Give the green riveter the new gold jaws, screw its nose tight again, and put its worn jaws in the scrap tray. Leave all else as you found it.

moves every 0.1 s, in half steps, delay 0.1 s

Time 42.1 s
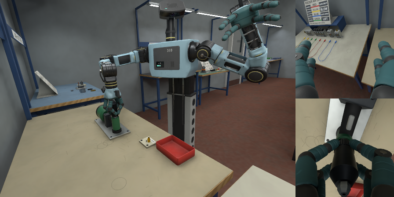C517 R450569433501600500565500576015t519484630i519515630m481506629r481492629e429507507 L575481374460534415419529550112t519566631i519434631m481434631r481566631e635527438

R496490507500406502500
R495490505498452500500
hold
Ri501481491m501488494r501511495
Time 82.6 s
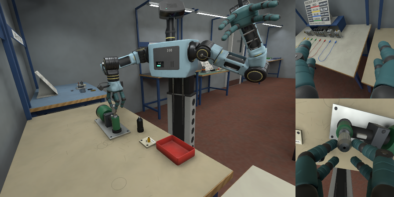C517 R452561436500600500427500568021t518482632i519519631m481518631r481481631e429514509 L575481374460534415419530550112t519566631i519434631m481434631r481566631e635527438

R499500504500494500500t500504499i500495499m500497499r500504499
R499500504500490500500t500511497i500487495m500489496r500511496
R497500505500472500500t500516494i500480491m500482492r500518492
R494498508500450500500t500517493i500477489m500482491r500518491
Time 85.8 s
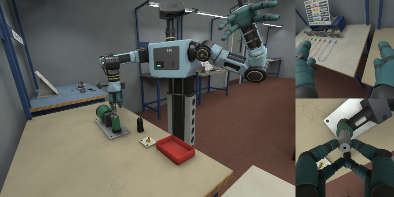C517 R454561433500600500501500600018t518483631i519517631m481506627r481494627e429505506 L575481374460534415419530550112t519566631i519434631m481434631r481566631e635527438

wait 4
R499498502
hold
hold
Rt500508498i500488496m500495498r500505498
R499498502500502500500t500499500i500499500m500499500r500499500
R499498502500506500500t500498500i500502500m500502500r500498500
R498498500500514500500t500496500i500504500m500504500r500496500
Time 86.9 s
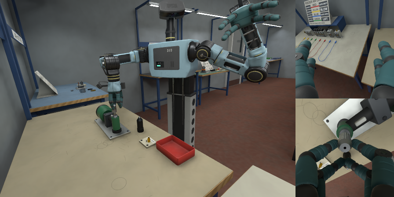C517 R454561433500600500501500600019t518482631i519518632m481506627r481493627e430505505 L575481374460534415419530550112t519566631i519434631m481434631r481566631e635527438

R500498498500532500500t500495499i500505499m500509501r500492501
R499500494500554500500t500496500m500511503r500489503
R495500489498586500500t500499500i500501500m500511503r500490503
R492500485498616500500m500508502r500493502
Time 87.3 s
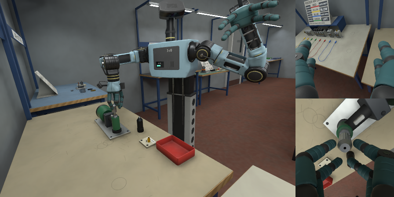C517 R454561432500600501518499598029t518477631i519523631m481514629r481486629e430505505 L575481374460534415419530550112t519566631i519434631m481434631r481566631e635527438

R487498487500634500500m500505501r500495501e507498488
R483498488500642500500
R479498490500642500500
R478500495500644500500
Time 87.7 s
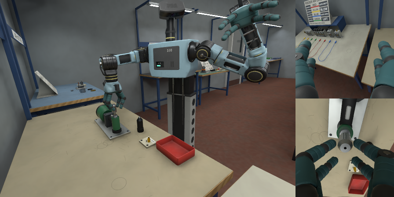C517 R452561429500600500580499560029t518478631i519523631m481521631r481479631e431505503 L575481374460534415419530550112t519566631i519434631m481434631r481566631e635527438

R478500501500644500500
R477500505500644502500e499504502
R478498511500642502500e494500510
R481498515500642502500e493500512
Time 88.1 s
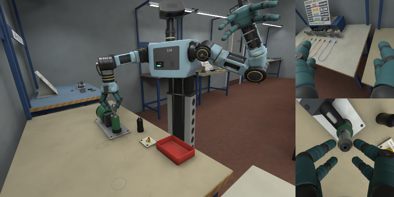C517 R448561428500600500597500478029t518478631i519523631m481522631r481478631e431507503 L575481374460534415419530550112t519566631i519434631m481434631r481566631e635527438

R484498518500642500500
R487500522500644500500
R491500525500644500500
R496500526500644500500e490506519
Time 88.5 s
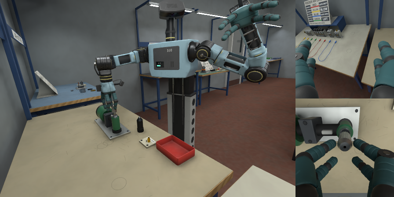C517 R445561430500600500556500417029t518478631i519523631m481522631r481478631e430508506 L575481374460534415419530550112t519566631i519434631m481434631r481566631e635527438

R500498527500644500500
R506500525500642500500
R512500524500642500500
R515500519500644500500
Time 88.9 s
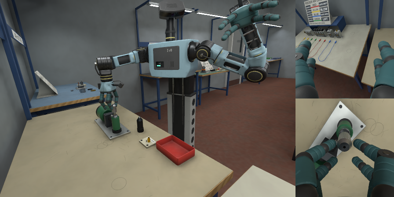C517 R445561435500600500462500407029t518478631i519523631m481522631r481478631e428509510 L575481374460534415419530550112t519566631i519434631m481434631r481566631e635527438

R518498516500644500500e499508504
R519498512500644500500e500508502
R522498507500644500500e503508497
R523500503500644500500e506512492
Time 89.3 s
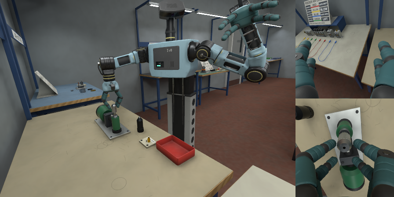C517 R447561437500600500409500459029t518478631i519523631m481522631r481478631e427511511 L575481374460534415419530550112t519566631i519434631m481434631r481566631e635527438

R522500499500642500500e509512488
R519500495500634500500e511514485
R513498495500594500500e508508490
R506500499500550500500
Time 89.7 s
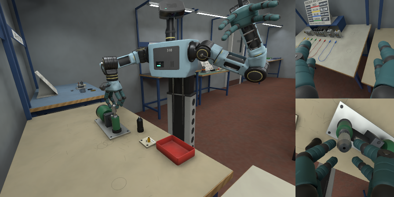C517 R451561437500600500414500552029t518478631i519523631m481522631r481478631e429513510 L575481374460534415419530550112t519566631i519434631m481434631r481566631e635527438

hold
hold
hold
R500498502500498500500t500505500i500494499m500496500r500504500
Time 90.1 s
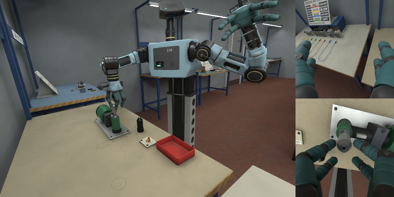C517 R452561436500600500428500569029t518478631i519523631m481522631r481478631e429514509 L575481374460534415419530550112t519566631i519434631m481434631r481566631e635527438

hold
R500498502500496500500t500505500i500494500m500496500r500504500
R499500504500496500500t500499500i500495500m500496500r500504500
R499500504500494500500t500499500i500501500m500496500r500504500
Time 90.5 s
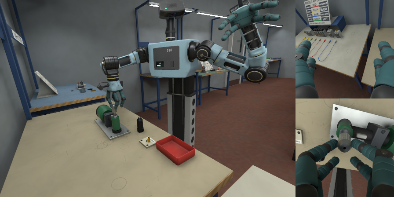C517 R452561436500600500427500568021t518482631i519518631m481518631r481482631e429514509 L575481374460534415419530550112t519566631i519434631m481434631r481566631e635527438

R497500505500488500500m500496501r500504501
R497500505500472500500t500504499i500495498m500498499r500502499
R494498508500450500500t500510497i500485495m500490496r500510496
R488498509498416500500t500515495i500477491m500482492r500518492
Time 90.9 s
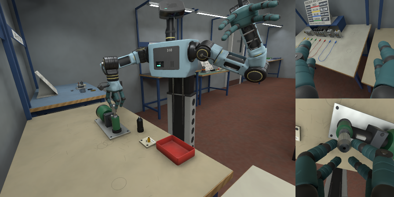C517 R452561437500600501422500563021t518481631i519518631m481514631r481486631e429514509 L575481374460534415419530550112t519566631i519434631m481434631r481566631e635527438

R482498510498386500500t500515494i500476489m500482491r500518491
R477498507500366500500t500516494i500475490r500513494
R476498503500358500500m500489494e494482501
R477498497500356500500i500476489r500511494e496480499
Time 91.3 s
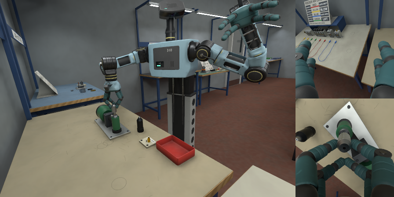C517 R449561438500600500400500496017t519483631i519516631m481505627r481494627e428513511 L575481374460534415419530550112t519566631i519434631m481434631r481566631e635527438

R478498493500356498500
R481498490500356498500
R484498485500356500500
R488498482500356500500
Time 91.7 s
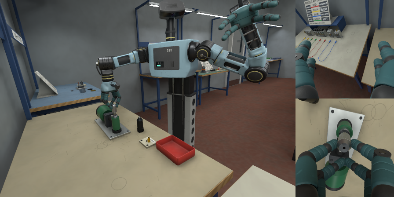C517 R445561436500600500439501421017t519483631i519516631m481505627r481494627e428510510 L575481374460534415419530550112t519566631i519434631m481434631r481566631e635527438

R494498481500356500500e508484482
R497498480500356500500
R502498481498356500500
R508498482500356498500
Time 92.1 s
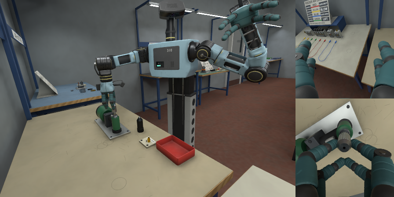C517 R445561432500600501521501402017t519483631i519516631m481505627r481494627e429508507 L575481374460534415419530550112t519566631i519434631m481434631r481566631e635527438

R511498485500356498500
R516498488500356500500e510492483
R519498492498356500500e509490484
R519498495498356500500e506488488
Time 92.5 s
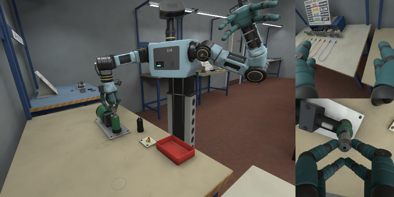C517 R447561429500600501588500453017t519483631i519517631m481505627r481494627e431507504 L575481374460534415419530550112t519566631i519434631m481434631r481566631e635526438

R521498501500356500500
R522498505500356500500
R521498510500356500500
R518496516500356498500
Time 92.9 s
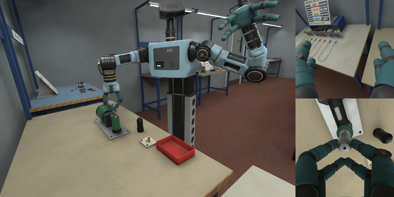C517 R451561429500600501593500537017t519483631i519517631m481505627r481494627e432506503 L575481374460534415419530550112t519566631i519434631m481434631r481566631e635527438

R515494519500356498500e494490508
R511494522500356500500
R507492523498362500500
R504494518500404500500
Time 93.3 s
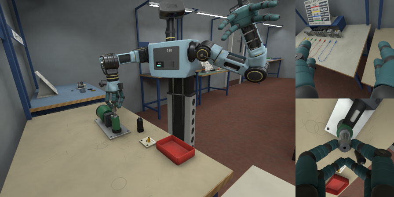C517 R453560431500600501541499591017t518483631i519517631m481505627r481494627e430505504 L575481374460534415419530550112t519566631i519434631m481434631r481566631e635527438

R502496510500450500500
hold
R501498504
hold
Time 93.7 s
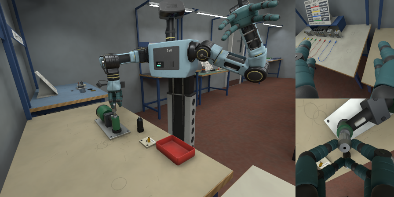C517 R454560433500600500500500600017t518483631i519517631m481505627r481494627e430504505 L575481374460534415419530550112t519566631i519434631m481434631r481566631e635527438

R501496504 Lt500494500i500506500m500506500r500494500
R500488502 Lt500488500i500512500m500512500r500488500
R500478502 Lt500488500i500512500m500512500r500488500
R499468502 Lt500489500i500511500m500511500r500489500
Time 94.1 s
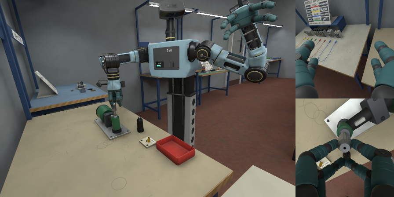C517 R454559433500600500500500600017t518483631i519517631m481505627r481494627e429504506 L575481374460534415419530550099t519557631i519442631m481442631r481558631e635527438

R499460504 Lt500489500i500511500m500511500r500489500
R494450508498500500500 Lt500489500i500511500m500511500r500489500
R485442514497502503500 Lt500489500i500511500m500511500r500489500
R463444527492508508500 Lt500489500i500511500m500511500r500489500
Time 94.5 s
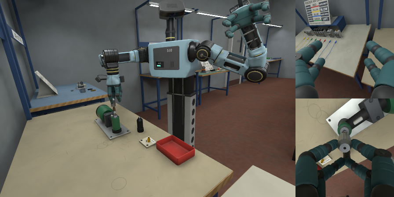C517 R453552433499600500500500600017t518483631i519517631m481505627r481494627e429502506 L575481374460534415419530550072t519543631i519455631m481455631r481545631e635527438

R447452537487516513500e472472556 Lt500489500i500511500m500511500r500489500
R454468533 Lt500488500i500511500m500511500r500489500e484512485
R474484520496508507500 Lt500488500i500512500m500512500r500488500e468524470
Lt500494500i500512500m500512500r500488500e453532457
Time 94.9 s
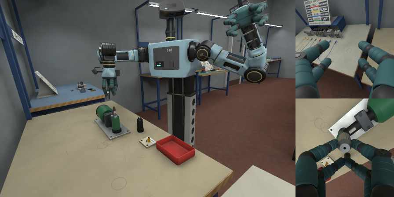C517 R446544438493600494506507600017t518483631i519517631m481505627r481494627e425497513 L575481375460534415419530550045t519529631i519467632m481467632r481533632e634527437

Lt500494500i500506500m500506500r500494500e446530455
R500500502500500500500t500514494i501475488 Li500506500m500506500r500494500e442530454
Lt500493498i500509497m500509497r500491497e436528453
Lt500498499i500502499m500502499r500498499e429526453
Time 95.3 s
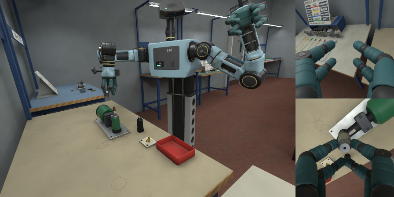C517 R445544438492600494507507600017t518483631i519517631m481505627r481494627e425497514 L575481374460534415419529550028t519522631i519477632m481477632r481523632e625533430

Lt500501500i500501500m500501500r500499500e425522452
R495498505498502500500 L497498503t500502501e427516457
R472492521493510506500 L486502501e458508477
R447484537484522512500 L471506500501502498500e497498497
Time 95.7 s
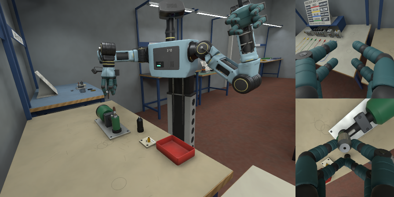C517 R444544439492599493508507599017t518483631i519517631m481505627r481494627e425497514 L575481374460534415419529550025t519521631i519479631m481479631r481521631e613537422

R428480554479528515500 L447516500505504497500e534486513
R421478557477532516500 L422522500507506494500e552470513
R419478558477532516500 L394532496509510494500e548456503
R419480556475532516500 L373540492509512494500e536442488
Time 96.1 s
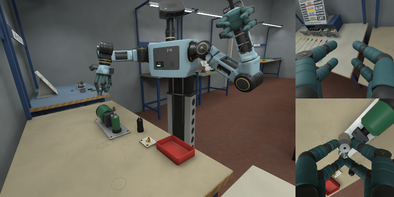C517 R432541447482597483523521595017t518483631i519517631m481505627r481494627e421496527 L565484373459537417421530553025t519521631i519479631m481479631r481521631e615535422

R419480556475530514500 L359546494511514493500e524424472
R419482556475530514500 L354548499513514493500e516406461
R420480555474528512500 L359550504513516493500e492406455
R422480555474528512500 L366552506513516493500e453438447
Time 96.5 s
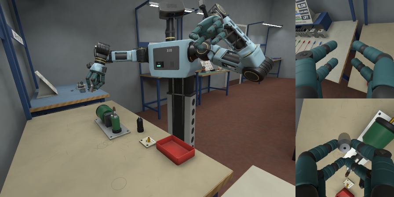C517 R419538454471592474536536586017t518483630i519517631m481505627r481494627e419497543 L543491371456544422425530559025t519521631i519479631m481479631r481521631e621522418

R429482549474526510500 L366554508513516493500e408492441
R436484544476522510500 L361552514513516493500
R452488534481516506500 L357554523513518493500
R467492524487512505500 L357556531515518492500
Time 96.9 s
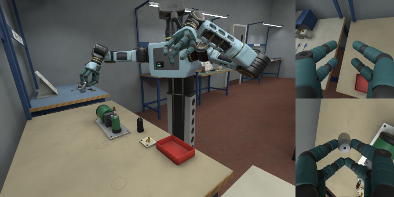C517 R405534463460584464546553571017t518483630i519517631m481505627r481494627e421497558 L517502372452554431433528568025t519521631i519479631m481479631r481521631e608516408

R483494514 L361558538515518494500
Rt500514495i501474487 L366562543515518494500
L371564553517520494500
R502498501 L376566559517520494500e394524512
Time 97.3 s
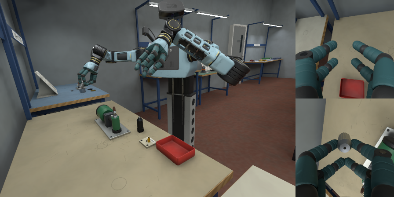C517 R401534465457582462548556567017t518483631i519517631m481505627r481494627e422497562 L495511378449561440440525576025t519521631i519479631m481479631r481521631e586521403

L382566568517520494500e400524519
L389568577517520494500e407526526
L395570588519520494500
L403570596519520494500
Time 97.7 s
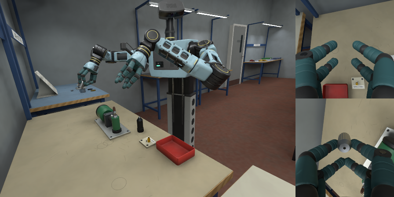C517 R401534466457582462548556567017t518483631i519516631m481505627r481494627e422497562 L471525390446570454451518585025t519521631i519479631m481479631r481521631e568525406

L413570604519520494500
L423570610519520494500
L434570616519520495500e442528544
L444568620518520496500e449532547
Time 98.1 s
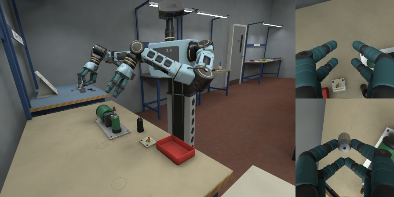C517 R401534466457582462548556567017t518483631i519516631m481505627r481494627e422497562 L455538408445577469462511592025t519521631i519479631m481479631r481521631e555528411

L457560615516518496500
L468550600514514497500
L479538577512512497500
L488526554
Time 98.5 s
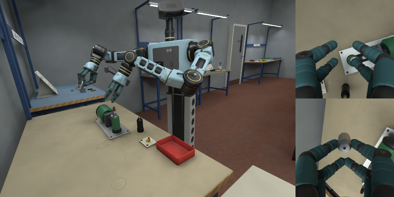C517 R401534466457582462548556567017t518483631i519516631m481505627r481494627e422497562 L447548427445581481472503596025t519521631i519479631m481479631r481521631e547533419

L495514530506504501500
L499504515
hold
L504498501500502500500
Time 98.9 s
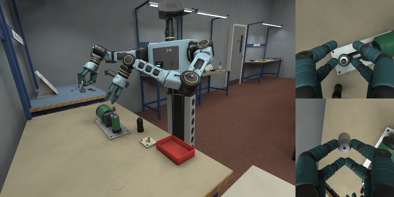C517 R401534466457582462548556567017t518483631i519516631m481505627r481494627e422497562 L446551433445582485474500597025t519521631i519479631m481479631r481521631e545534421

hold
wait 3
R504498501
R506498499 L504498501
hold
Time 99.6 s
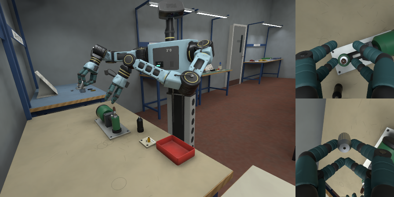C517 R401534466457582462548556567017t518483631i519516631m481505627r481494627e422497562 L446551433445582485475500597025t519521631i519479631m481479631r481521631e545534421

R506498499
L504498499
hold
hold
L504510499t500498499i500503499m500503499r500497499
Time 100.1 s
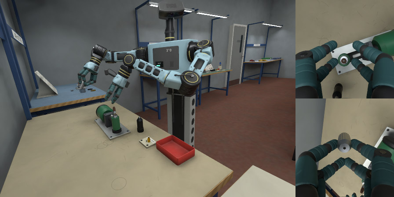C517 R401534465457582462548556567017t518483631i519516631m481505627r481494627e422497562 L446551433445582485475500597025t519521631i519479631m481479631r481521631e545534421

L506524499500498500500t500494498i500508498m500508498r500492498
L506538499t500498499i500503499m500503499r500497499
L506546499t500495499i500508498m500508498r500492498
L504542501t500502501i500497501m500497501r500503501
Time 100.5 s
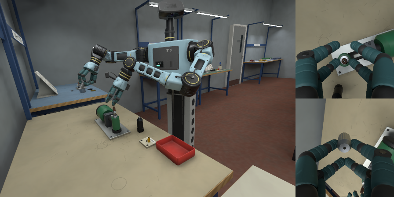C517 R401534465457582462548556567017t518483631i519516631m481505627r481494627e422497562 L446555432445582485474500597017t519517630i519484630m481484630r481516630e546535421

L504532499
hold
hold
L502500501
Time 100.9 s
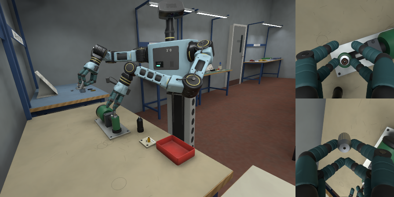C517 R401534465457582462548556567017t518483631i519516631m481505627r481494627e422497562 L446560432445582485474500597021t519519631i519482631m481482631r481518631e548537422

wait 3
Lt500496500i500504500m500504500r500496500
hold
Lt500496500i500504500m500504500r500496500
Lt500496500i500504500m500504500r500496500
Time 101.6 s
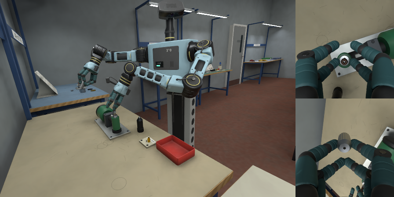C517 R401534465457582462548556567017t518483631i519516631m481505627r481494627e422497562 L446561432445582485474500597016t519516631i519484631m481484631r481516631e548538422

Lt500496500i500504500m500504500r500496500
Lt500496500i500504500m500504500r500496500
Lt500496500i500504500m500499500r500501500
Lt500496500i500504500m500499500r500501500
